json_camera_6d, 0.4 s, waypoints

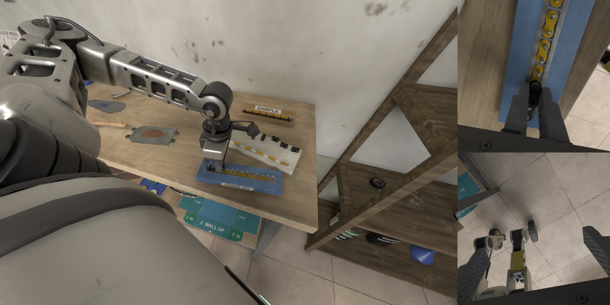R 426 125 147, 0 67 74, 78 46 -42, 110. L -26 38 477, 0 67 74, -20 73 -66, 13. Base. Head 39 48. Camera 428, 0 -67 -74
{"right": {"position": [0.426, 0.125, 0.147], "rotation": [0.625, -0.577, 0.525, 0.781, 0.462, -0.421], "gripper": 0.110}, "left": {"position": [-0.026, 0.038, 0.477], "rotation": [0.980, 0.148, -0.132, -0.198, 0.727, -0.658], "gripper": 0.013}, "base": [0.000, 0.000, 0.000], "head": [0.674, 0.832]}

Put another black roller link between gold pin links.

{"right": {"position": [0.426, 0.126, 0.146], "rotation": [0.625, -0.577, 0.525, 0.781, 0.462, -0.421], "gripper": 0.110}, "left": {"position": [-0.026, 0.041, 0.482], "rotation": [0.980, 0.147, -0.132, -0.198, 0.727, -0.657], "gripper": 0.000}, "base": [-0.001, 0.000, 0.001], "head": [0.674, 0.832]}
